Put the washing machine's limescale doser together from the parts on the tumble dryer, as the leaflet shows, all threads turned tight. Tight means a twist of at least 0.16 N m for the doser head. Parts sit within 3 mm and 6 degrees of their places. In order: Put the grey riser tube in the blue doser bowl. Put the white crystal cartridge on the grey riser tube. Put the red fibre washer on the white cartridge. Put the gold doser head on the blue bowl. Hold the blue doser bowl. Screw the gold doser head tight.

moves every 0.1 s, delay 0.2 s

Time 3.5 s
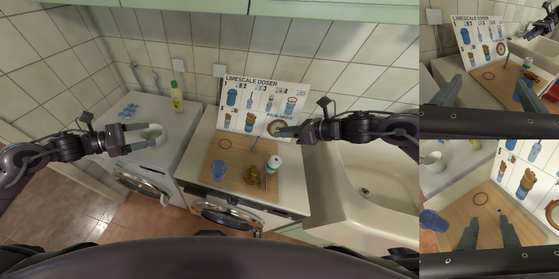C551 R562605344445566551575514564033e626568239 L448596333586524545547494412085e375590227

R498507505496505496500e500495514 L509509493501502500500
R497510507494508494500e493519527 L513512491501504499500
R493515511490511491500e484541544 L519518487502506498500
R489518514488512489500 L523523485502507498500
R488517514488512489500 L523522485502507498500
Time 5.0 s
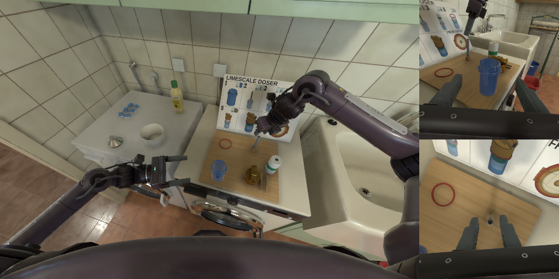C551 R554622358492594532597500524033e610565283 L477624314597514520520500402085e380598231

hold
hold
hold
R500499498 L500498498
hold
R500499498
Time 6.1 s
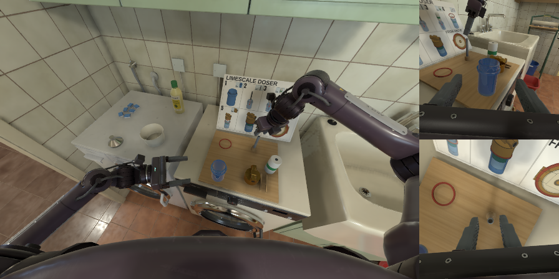C551 R554625357492594532597500524033e610565283 L477624314597514520520500402085e380598231

R501514499501500500468e502495499
R500510499e500499500
R499505499
R500502499
hold
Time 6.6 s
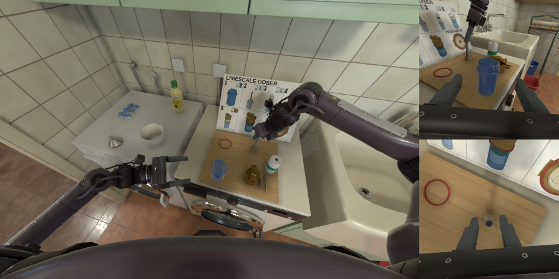C551 R554631357492594533597500524012e611564282 L477624314597514520520500402085e380598231

hold
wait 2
R500488499e499489503
R499474498e501477503
R493463493e499469505
R485459487e496466505
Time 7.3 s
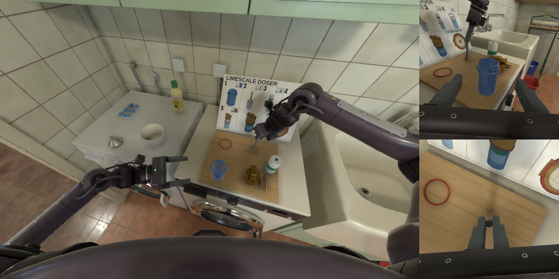C551 R554625357492594533597500524010e612559282 L477624314597514520520500402085e380598231

R476461481e494465506
R468468475e488465509
R464475472e486465509
R463478470e483464508
R461481469e479462508
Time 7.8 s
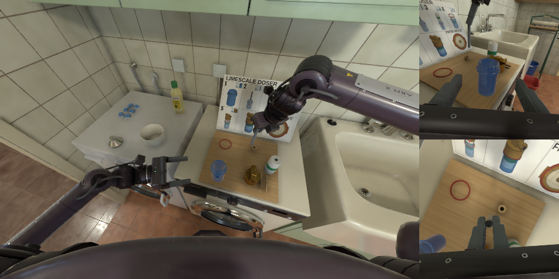C551 R540607347492594533597500524010e608540285 L477624314597514520520500402085e380598231

R461484468e475460507
R460487468e471459505
R460490468e467463505
R460495468e464468506
R463501470e465478508
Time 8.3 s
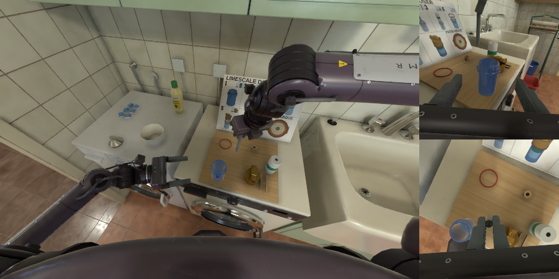C551 R521599332492594533597499524010e593518289 L477624314597514520520500402085e380598231

R474509478e474492510
R486513488e484502510
R495510495
hold
hold
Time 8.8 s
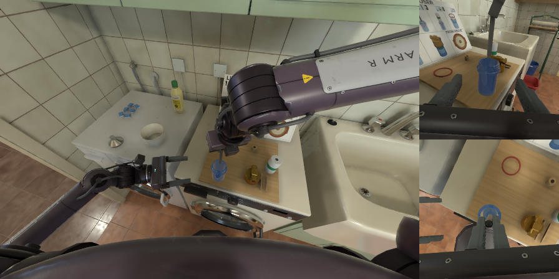C551 R507603321492594533597499524010e581513293 L477624315597514520520500402085e380598231

hold
R501510498
R502523498
R502533499
R501537500
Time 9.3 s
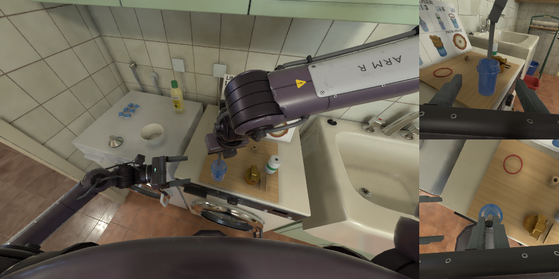C551 R506608321492594533597500524010e580515295 L477624315597514520520500402085e380598231

R501534499
R501527498e494514510
R501519498e496508506
R501513498
R501510499
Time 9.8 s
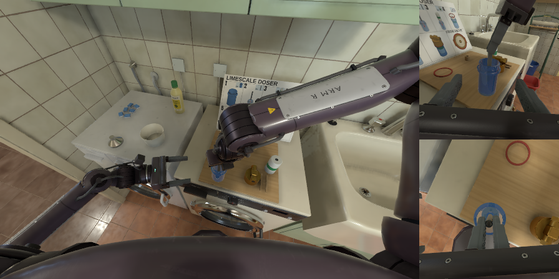C551 R506625320492594533597500524010e576524301 L477624314597514520520500402085e380598231

R501509499
R501505499
R501501499
hold
hold
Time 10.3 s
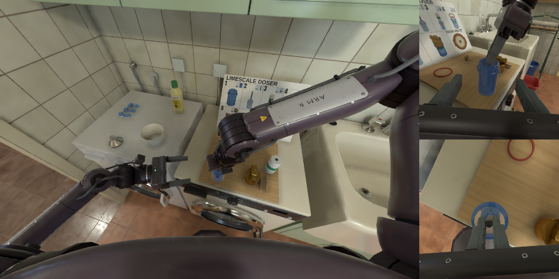C551 R506629321492594533597500524010e575526302 L477624314597514520520500402085e380598231

hold
hold
R502499499
hold
hold
R501500499500500500511
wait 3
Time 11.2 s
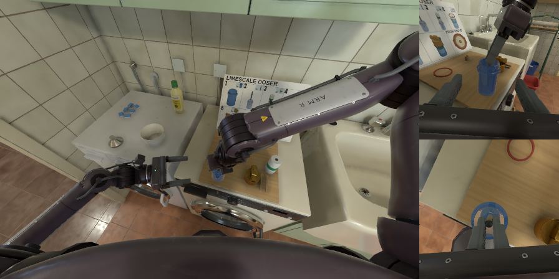C551 R507629321492594533597500524015e576526302 L477624314597514520520500402085e380598231

hold
hold
R501497499
R503487499
R507478500500500500540
R524478502500501500540
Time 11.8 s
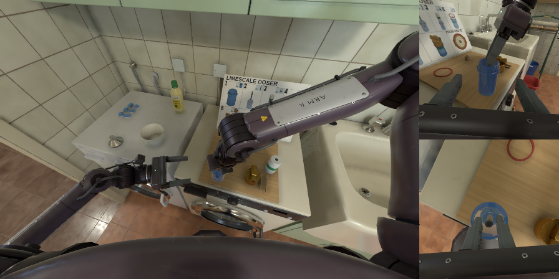C551 R507628321492594533597500524021e577525301 L477624314597514520520500402085e380598231

R541484505499502500540
R551493507499502500540e549501472
R553500507499501500536e547506469
R552503507499501500500e545512467
R551504507499502500500e542522467
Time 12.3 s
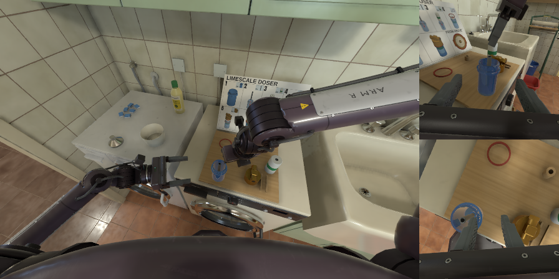C551 R525620323493594532598500522052e598524288 L477624314597514520520500402085e380598231

R551505507499502499500e540528466
R552506506499502499500
R551506506499502500500e528528464
R548507507500502500500e523526466
R539507505500502499500
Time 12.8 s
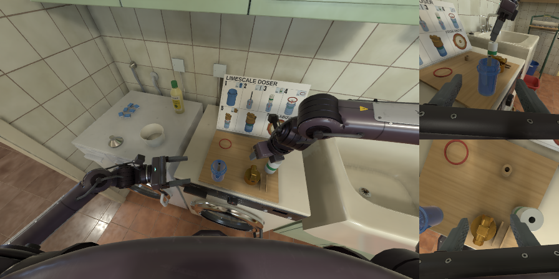C551 R555623328493595530598501519066e619538268 L477624315597514520520500402085e380598231

R527504503
R514501501
hold
hold
hold
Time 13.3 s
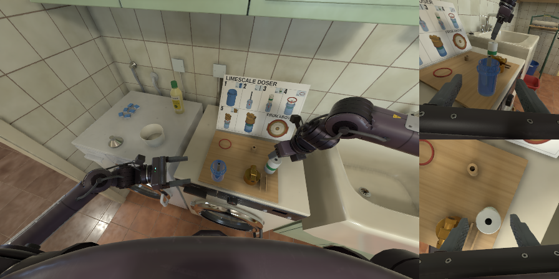C551 R568626330494595530599500517066e624544259 L477625315597514520520500402085e380598231

hold
hold
R499499499
hold
hold
R499500499
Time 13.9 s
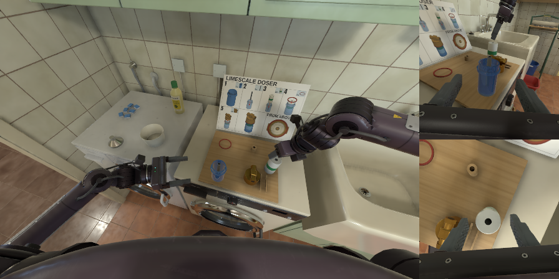C551 R568625330495595530599500517066e624543259 L477625315597514520520500402085e380598231

hold
hold
R499506499
R499513498
R499516498e498507506
R500514499499501500460e500508504
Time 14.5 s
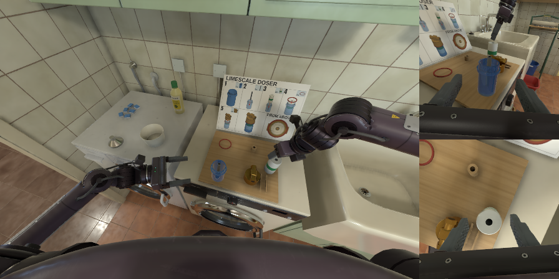C551 R568629330495595530599500517066e623544260 L477625315597514520520500402085e380598231

R500509499500500500460e499506504
R499505499500500500460e500502502
Re499500503
R500500499
R500500499500500500460
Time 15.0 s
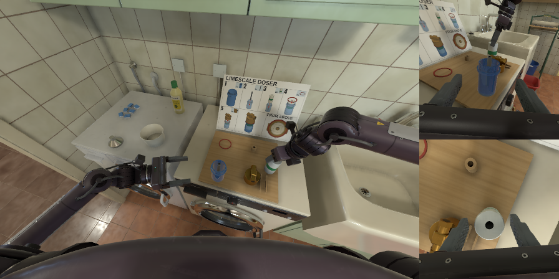C551 R567633330495595529599500516062e623546261 L477625315597514520520500402085e380598231

R500500499500500500490
R500500499500500500490
R500500499500500500490
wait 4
R499488498
R496474498
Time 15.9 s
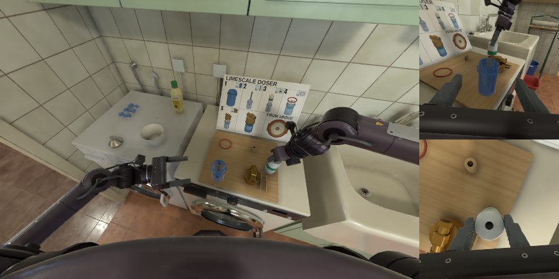C551 R567633330495595529599500516047e623546261 L477625315597514520520500402085e380598231

R486462498
R476458496e492481514
R466460495e487476522
R460465494e481471527
R456470494e475464528
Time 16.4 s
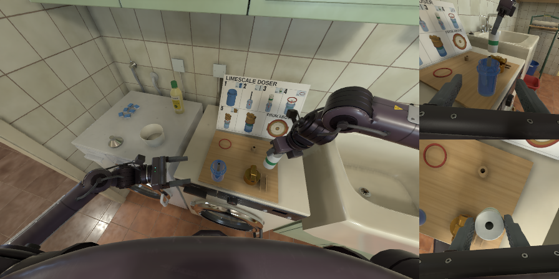C551 R556613328495595529599500516047e620539266 L477624315597514520520500402085e380598231

R454474493e470463528
R453477492e465462525
R452480492e462466524
R451483492e459473525
R449487492e457479525
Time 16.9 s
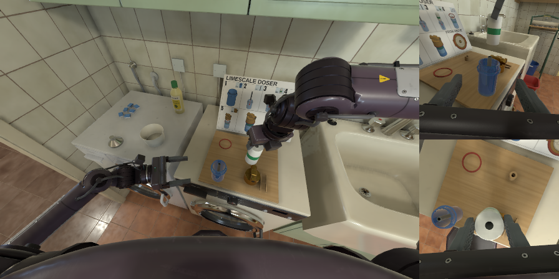C551 R530601325495596529599500516047e603519280 L477624315597514520520500402085e380598231

R450493492e455485524
R454498492e456490521
R467506495
R482512497
R494509498
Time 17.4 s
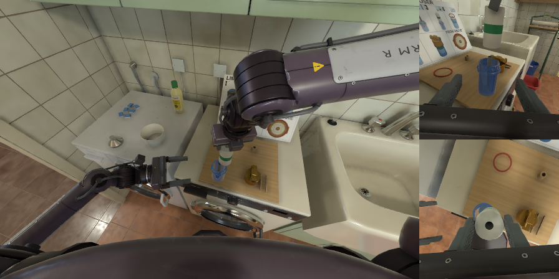C551 R508600322496596529599500516047e581511292 L477624314597514520520500402085e381598231

hold
L501499499
hold
hold
hold
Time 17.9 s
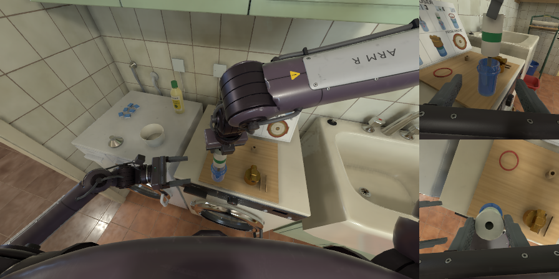C551 R506602322495596529599500516047e579512294 L477624315597514520520500402085e380598231

R502500499
hold
hold
hold
hold
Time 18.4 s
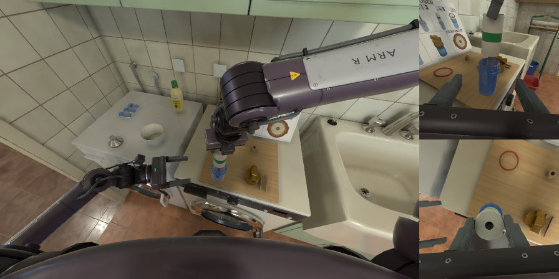C551 R506602322495596529599500516047e579513294 L477624315597514520520500402085e380598231

R502503498
R502507498
R502510499
R501513499
R501520499
R501526499
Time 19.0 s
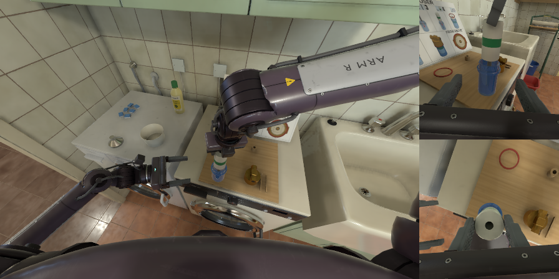C551 R507607321495596529599500516047e579515295 L477624315597514520520500402085e380598231

R501529499
R501529499
R501527498e493511508
R501523498e494510507
R501516498
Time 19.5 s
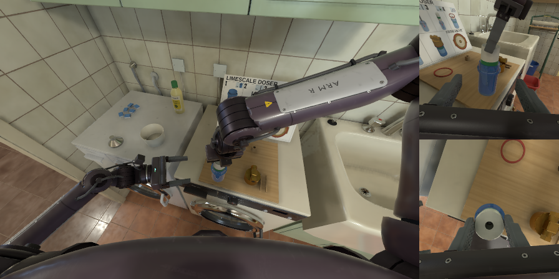C551 R507623321495596529599500516047e575522301 L477624314597514520520500402085e380598231

R501510498
R501505499
hold
hold
hold
